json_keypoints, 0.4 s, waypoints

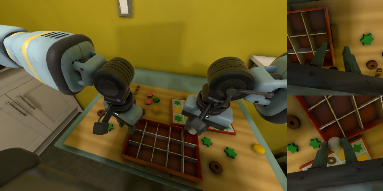R 437 -97 80, 0 0 -100, 25 97 0, 31. L 383 130 74, 0 0 -100, 33 94 0, 37. Base. Head 15 44. Camera 220 22 409, 70 19 -69, 27 -96 0
{"right": {"points": [436.4, -96.9, 200.2, 430.7, -121.9, 80.3, 443.3, -72.4, 80.2]}, "left": {"points": [383.9, 130.5, 194.3, 392.7, 156.9, 74.2, 374.0, 103.4, 74.5]}, "base": [0.0, 0.0, 0.000], "head": [0.270, 0.762]}

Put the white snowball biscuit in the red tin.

{"right": {"points": [387.8, -19.0, 198.8, 387.4, -44.6, 78.9, 389.7, 6.0, 78.7]}, "left": {"points": [389.3, 202.3, 191.9, 402.0, 228.1, 72.0, 377.3, 177.1, 71.8]}, "base": [0.0, 0.3, 0.000], "head": [0.282, 0.753]}
